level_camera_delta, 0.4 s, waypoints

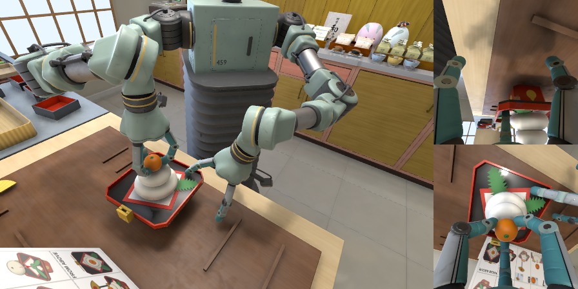R -131 353 357, 0 100 0, 76 0 -65, 32, tips 0 -23 144, 23 10 144, -22 10 144. L 18 453 374, -35 93 12, 15 18 -97, 142, tips 0 82 147, 71 -41 147, -71 -41 147. Base. Camera 515, 3 63 78, 100 -5 0

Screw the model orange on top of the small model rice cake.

R501514499501499500485t500532482i461480472m538480471 L495503496500500500500t500500500m500499500 B500500500
